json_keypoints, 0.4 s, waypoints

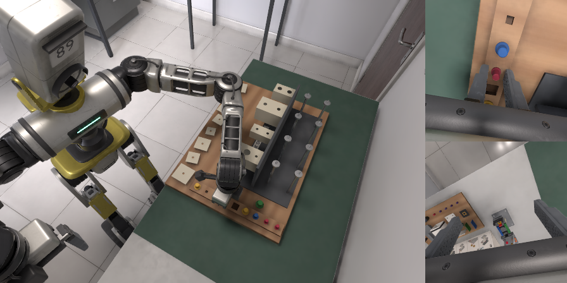R 420 -240 370, 0 0 -100, 0 100 0, 110. L 488 168 44, 0 0 -100, -24 97 0, 24. Base. Camera 671 -102 877, -37 41 -83, 74 67 0
{"right": {"points": [420.0, -240.0, 490.0, 420.1, -305.0, 370.0, 420.0, -175.0, 370.0]}, "left": {"points": [488.3, 168.1, 164.4, 482.7, 189.1, 44.3, 493.1, 146.3, 44.4]}, "base": [0.0, 0.0, 0.000]}

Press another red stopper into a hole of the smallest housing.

{"right": {"points": [420.1, -239.8, 490.0, 420.1, -304.7, 370.0, 420.0, -174.7, 370.0]}, "left": {"points": [488.3, 168.3, 164.4, 485.6, 177.7, 44.4, 490.3, 158.1, 44.4]}, "base": [-0.1, 0.0, 0.000]}
